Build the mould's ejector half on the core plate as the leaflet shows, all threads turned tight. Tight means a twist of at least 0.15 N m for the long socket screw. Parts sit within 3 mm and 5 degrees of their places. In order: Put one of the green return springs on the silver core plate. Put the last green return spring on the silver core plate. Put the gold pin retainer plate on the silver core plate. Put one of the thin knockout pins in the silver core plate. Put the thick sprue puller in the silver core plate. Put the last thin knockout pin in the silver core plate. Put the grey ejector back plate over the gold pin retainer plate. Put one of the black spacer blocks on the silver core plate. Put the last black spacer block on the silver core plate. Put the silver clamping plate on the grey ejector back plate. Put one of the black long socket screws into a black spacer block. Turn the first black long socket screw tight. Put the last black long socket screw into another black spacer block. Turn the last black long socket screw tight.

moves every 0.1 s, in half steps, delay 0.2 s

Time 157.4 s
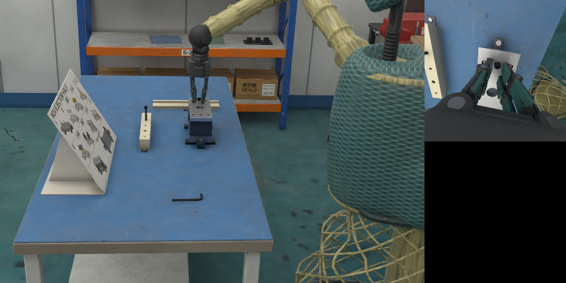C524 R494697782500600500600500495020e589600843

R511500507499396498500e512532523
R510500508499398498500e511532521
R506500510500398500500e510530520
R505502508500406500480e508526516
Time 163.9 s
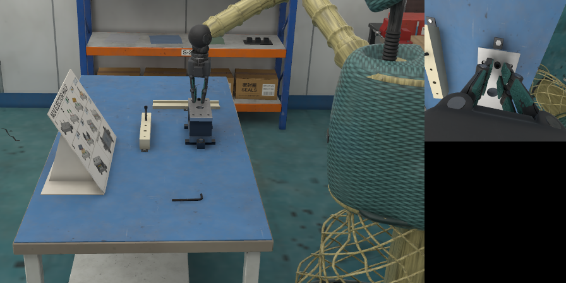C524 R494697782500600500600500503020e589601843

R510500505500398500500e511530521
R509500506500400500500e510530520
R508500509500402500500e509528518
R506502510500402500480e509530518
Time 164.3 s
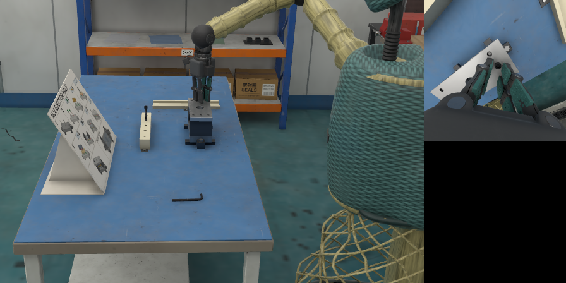C524 R496697783500600500568500573020e591608849

R504502507500430500500
R501500502500472500500
hold
hold
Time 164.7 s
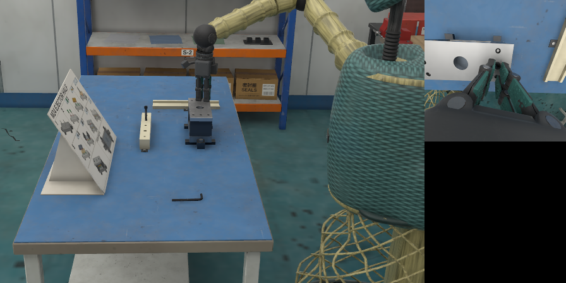C524 R498697785499600500516500599012e594613852

hold
R497500492500542500500
R496500486500586500500
R493500485500600500500e489474483
R491500489500600500500e488478484
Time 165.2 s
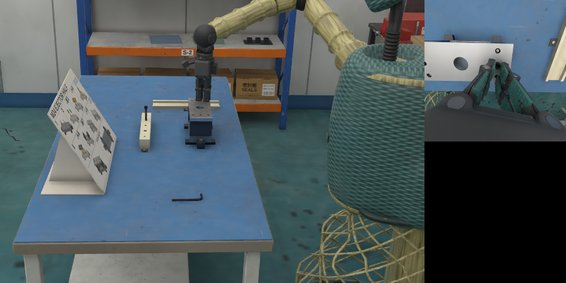C524 R497697784499600500527500596012e593612852

R489500490500602500500e488474481
R487500491500604500500e488470477
R488500496500604500500e491468478
R487500499500604500500e491468478
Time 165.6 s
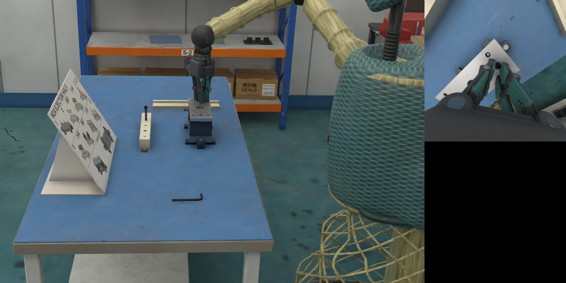C524 R496697782500600500587500550012e591606847

R488500500500606500500e492466476
R489500505501606502500e496464474
R490500506501608502500e495464473
R492500510500610500500e496462472
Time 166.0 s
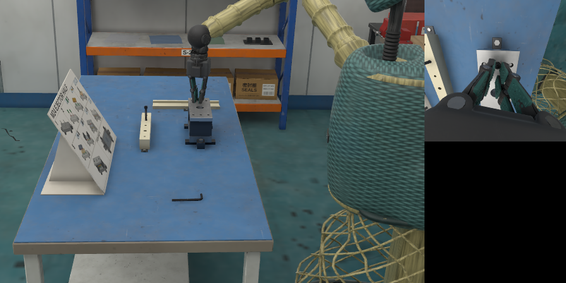C524 R493697782500600499596500472012e588599842

R495500510502610499500e497458469
R497500511502610499500e498458466
R500500512502608499500e500456462
R503500512502610499500e499452458
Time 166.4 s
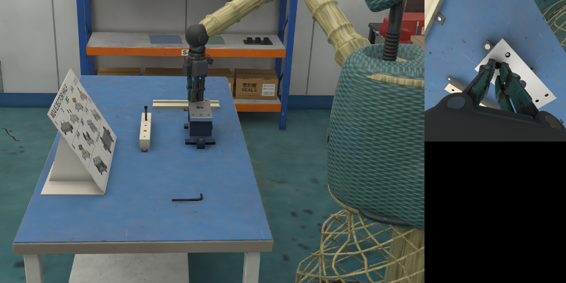C524 R490697784500600499543499410012e588591836

R505500511502612499500e499448453
R509500511502614499500e499444446
R513498509502614499500e499442439
R513498506502616499500e497440431
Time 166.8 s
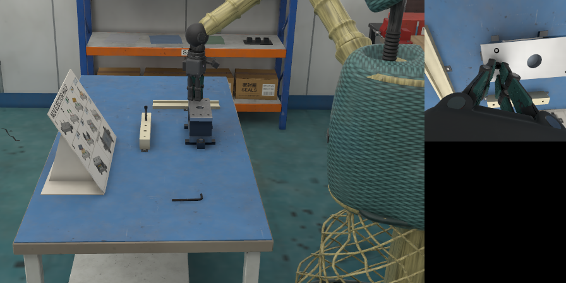C524 R490697787499600499460499408012e588581828

R515498505501614497510e492442424
R512498500501578497508e493460443
R506498498502532499500
hold
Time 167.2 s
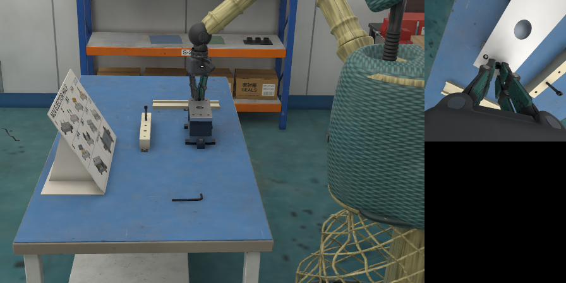C524 R493697789499600499404499472012e588569814

hold
R500500500
hold
hold
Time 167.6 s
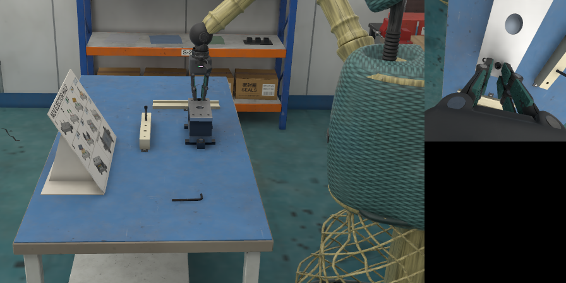C524 R494697789499600500401499486020e587567810

R499498491500462500500
R498498482500422500500e507534548
R501500483500410500500e508542558
R505500485500410500500e508542554
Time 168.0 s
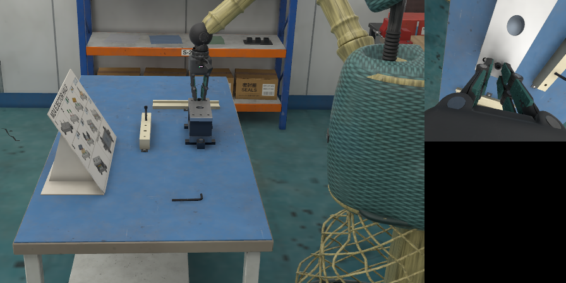C524 R493697788499600500403499475020e588568812

R503500489500410500500e509542551
R501502494500416500480e505544546
R500502500500450500500
R500500500500482500500
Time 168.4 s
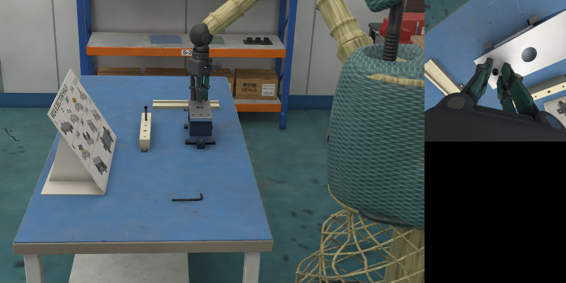C524 R494697785499600500442499418020e589577824

hold
hold
hold
R501500497500536500500
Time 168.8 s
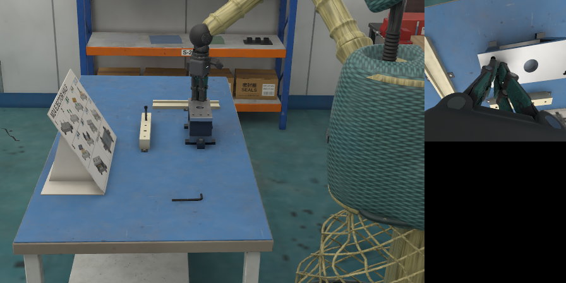C524 R494697785499600500463499407006e590580828

R501500497500572500500e492468465
R501500497500582500500
R502498499500576500500
R502498499500548500500
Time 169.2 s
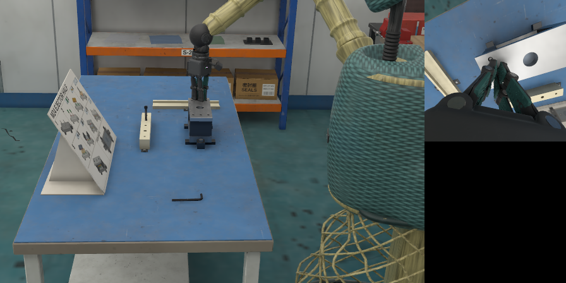C524 R494697785499600500440499420006e589577824

R502498499500518500500
hold
hold
R501498497501540497500e492486476
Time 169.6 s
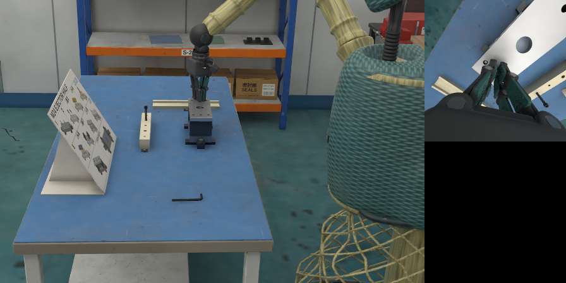C524 R494697785499600500416499446006e588571817

R502498499499570498500
R502498499500552500500
hold
hold
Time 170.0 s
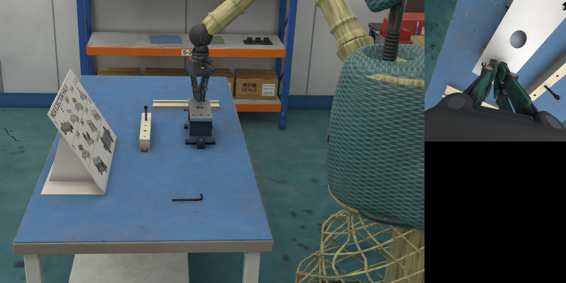C524 R494697785500600499404499471005e587568813

hold
R501500497500536500500e493486474
R502498499500568500500
R502500499502548499500
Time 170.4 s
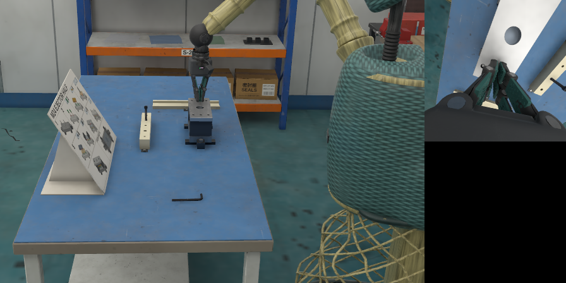C524 R494697785499600499402499479004e587567810

R502500499502518499500
hold
hold
R502500499500538500500e492488476
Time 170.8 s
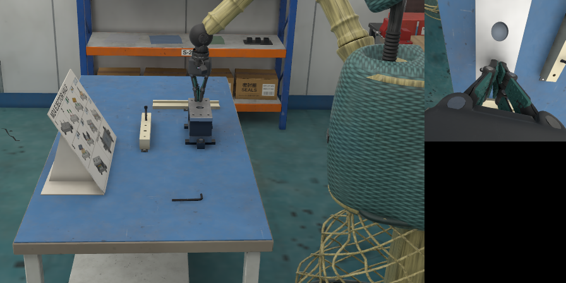C524 R494697785500600500401500511003e585563802

R502500499500568500500
R502500499502550499500
R502500499502520499500
hold
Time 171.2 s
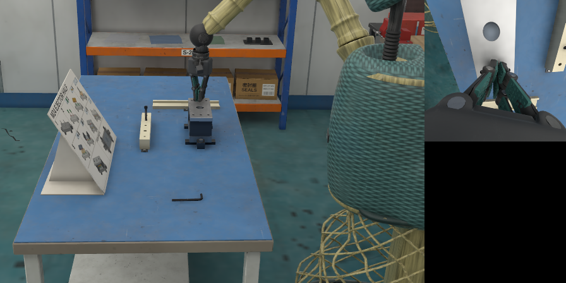C524 R494697785499600499407499536004e584560797

hold
R502500499500522500500e498498489
R502500499500538500500
R502500499500528500500
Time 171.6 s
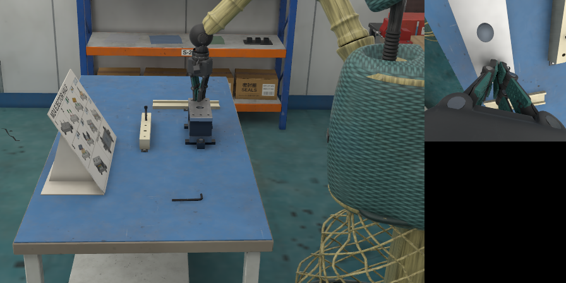C524 R494697785500600500410499543005e583559794

hold
hold
R502500499500504500520
hold
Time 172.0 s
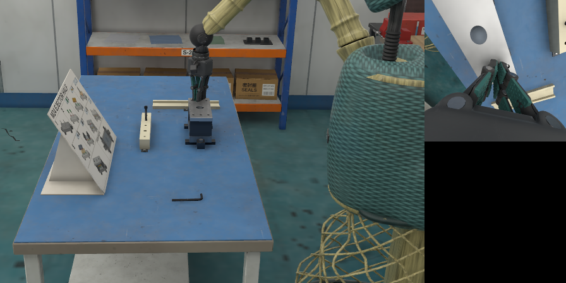C524 R494697785499600500418499557005e583558791

hold
hold
R500496500
hold
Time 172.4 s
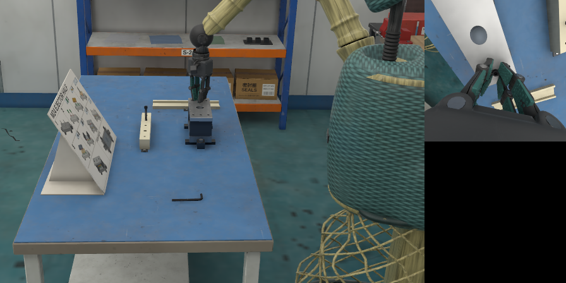C524 R494698785499600500418499557020e582558791

hold
hold
hold
R493474500500496500500
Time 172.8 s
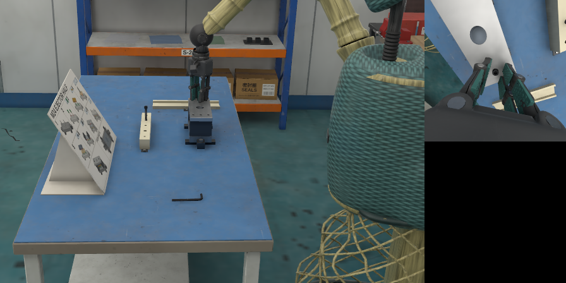C524 R494697785499600500419499558026e583558791

R480454498500490500500
R448460493500476500500e488514515
R415478490500462500500e456536523
R398496491499456498500e438550525
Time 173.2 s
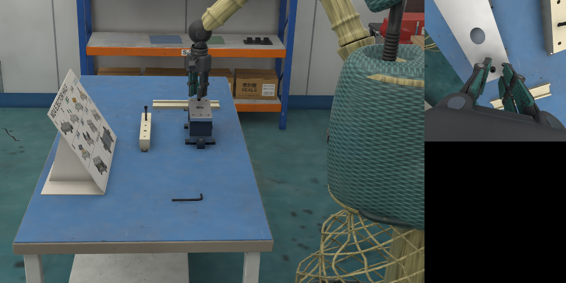C524 R492692785499600500417499556026e584557791

R395502491500454500500e428556521
R397504490500452500500e427560515
R397504490501452502503e428562510
R397506490501454502503e430564506
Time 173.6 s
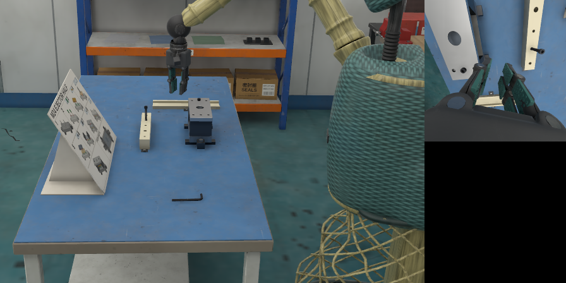C524 R474690783500600500405500531026e572567796

R403508488501458502500
R433518491499470503500
R462526493499482503500
R485518498
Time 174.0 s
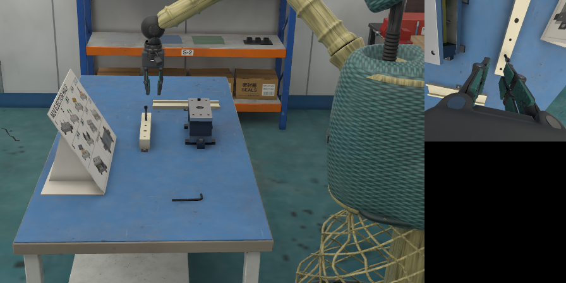C524 R449691781500600500400500492029e556581796

R497506499501498502500
R502500499
hold
hold
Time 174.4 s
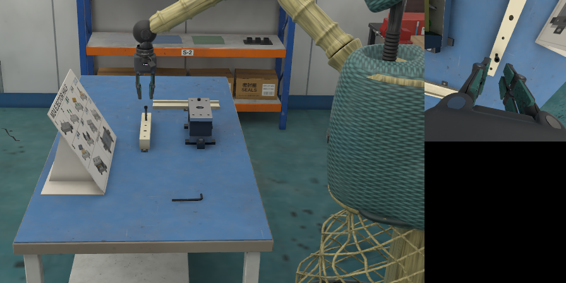C524 R444694781500600500401500484029e552585796

hold
hold
hold
R500516500
R500532500499500498500
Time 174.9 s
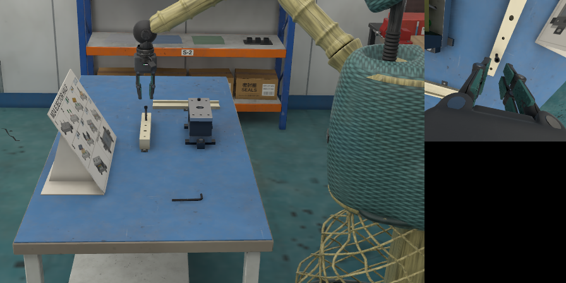C524 R444694780499600500401499484029e552585796

R502538499
R500532500e491514508
R502524499e494512509
R501518497
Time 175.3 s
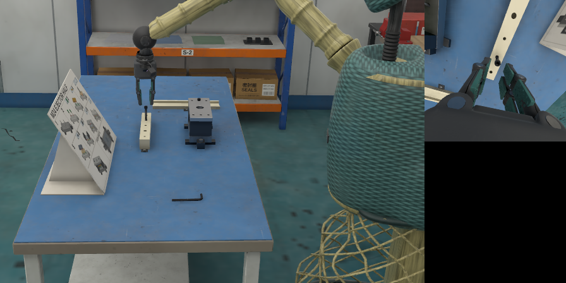C524 R444701780500600500401500484029e550587796

R499512498
hold
hold
R502498499500500500471
